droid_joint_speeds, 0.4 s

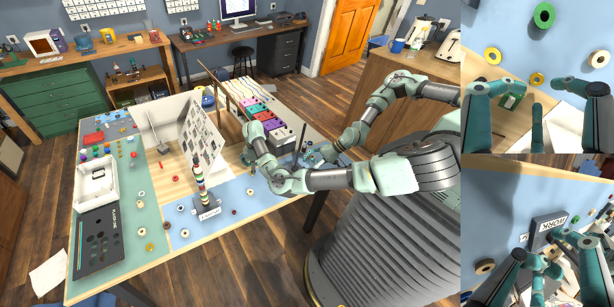R joints 82 5 -128 104 28 -41 92, 429 133 47, 28 59 -76, 32 69 65, 50, tips 0 29 102, 31 18 147, -31 18 147. L joints 43 35 -28 70 89 -125 29, 551 388 47, 0 0 -100, -91 42 0, 41, tips 0 32 138, 23 -13 131, -23 -13 131. Torso joints 417. Base. Camera -75 753 857, 66 -27 -70, -42 -90 -5

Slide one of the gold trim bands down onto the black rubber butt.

[-0.01, 0.00, -0.01, -0.03, -0.02, 0.03, -0.01, 0.65, 0.000, 0.000, 0.000, 0.000, 0.000, 0.000, 0.000, 0.000, 0.000, 0.01, -0.01, 0.00, -0.02, 0.00, 0.00, -0.01, 0.74, 0.000, -0.008, -0.011, 0.001, 0.000, -0.001, 0.000, 0.000, 0.000, 0.000, 0.000, 0.000, 0.000]
